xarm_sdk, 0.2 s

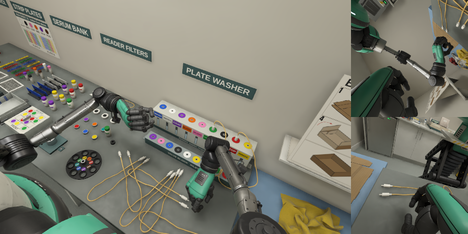R 381 -294 60, -7 -27 -96, -97 26 0, 6, tips 17 32 106, 18 62 108, 7 44 74, -10 40 66, -22 39 59. L 462 -37 279, 54 -84 10, 84 54 0, 6, tips 17 -32 106, 18 -62 108, 6 -44 74, -10 -40 66, -21 -39 59. Base. Camera 77 -306 754, 63 32 -70, 51 -86 7
right.set_servo_cartesian([381.3, -293.7, 59.9, 179.9, -16.5, -105.0])
right.set_gripper_position(56)
right.move_thumb(17.4, 31.8, 106.2)
right.move_index(17.8, 62.5, 108.0)
right.move_middle(6.5, 43.8, 73.6)
right.move_ring(-10.2, 40.1, 65.7)
right.move_little(-21.7, 38.8, 59.3)
left.set_servo_cartesian([461.8, -37.2, 279.1, -1.3, 84.4, -58.4])
left.set_gripper_position(53)
left.move_thumb(17.5, -31.8, 106.1)
left.move_index(17.9, -61.9, 107.6)
left.move_middle(6.3, -43.6, 74.1)
left.move_ring(-9.8, -39.9, 66.3)
left.move_little(-21.5, -38.7, 59.4)
base.move(0.0, 0.0, 0.0)

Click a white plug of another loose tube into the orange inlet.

right.set_servo_cartesian([352.9, -319.8, 38.1, 180.0, -22.0, -96.0])
right.move_thumb(17.4, 31.9, 106.2)
right.move_index(18.0, 63.0, 107.9)
right.move_middle(6.5, 43.9, 73.8)
right.move_ring(-10.3, 40.1, 65.8)
right.move_little(-21.0, 39.1, 59.1)
left.set_servo_cartesian([462.1, -37.1, 279.0, -1.2, 84.4, -58.3])
left.set_gripper_position(52)
left.move_thumb(17.5, -31.7, 106.2)
left.move_index(18.2, -62.0, 107.5)
left.move_middle(5.7, -43.6, 73.9)
left.move_ring(-9.9, -39.5, 66.1)
left.move_little(-21.3, -38.6, 59.4)
base.move(0.1, -0.1, 0.0)
